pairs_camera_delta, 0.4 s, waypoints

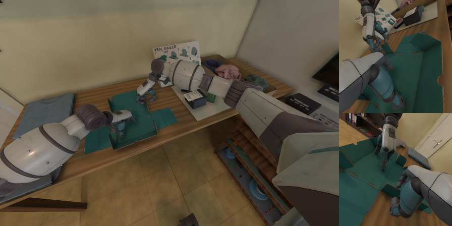R -155 -71 777, 0 66 75, -93 28 -25, 20, tips 24 30 133, 25 87 135, 9 54 93. L -244 89 682, 0 66 75, -40 69 -60, 75, tips 21 7 153, 20 -122 155, 9 -56 80. Base. Camera 593, 0 -66 -75

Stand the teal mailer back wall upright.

R: position x=-1 y=+0 z=+4 rotation rx=-0.1 ry=+0.1 rz=+0.0 grip=-1 thumb thumb_x=+0 thumb_y=+0 thumb_z=-1 index index_x=+0 index_y=-1 index_z=+0 middle middle_x=+0 middle_y=+0 middle_z=+0 | L: position x=-1 y=+13 z=+12 rotation rx=-0.3 ry=+0.1 rz=-0.1 grip=-3 thumb thumb_x=+1 thumb_y=-2 thumb_z=+1 index index_x=+1 index_y=+1 index_z=+0 middle middle_x=+0 middle_y=+1 middle_z=+8 | base forward=+0 left=+0 turn_left=+0.0
